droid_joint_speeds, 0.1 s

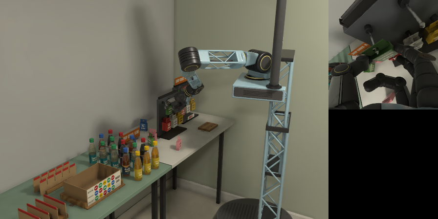R joints -51 81 -55 136 161 62 25, 650 -47 1027, 69 -8 -72, -57 -68 -46, 58, tips 0 -37 175, 30 33 179, 0 45 178, -30 -26 119. Torso joints 782. Base. Camera -191 2467 1901, 32 -90 -31, -94 -33 0

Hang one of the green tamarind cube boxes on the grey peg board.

[0.11, 0.00, -0.02, -0.18, -0.09, -0.09, 0.02, 0.72, 0.000, 0.000, 0.000, 0.000, 0.000, 0.000, 0.000, 0.000, 0.000, 0.000, 0.000, 0.000, 0.000, 0.000, 0.000, 0.00]
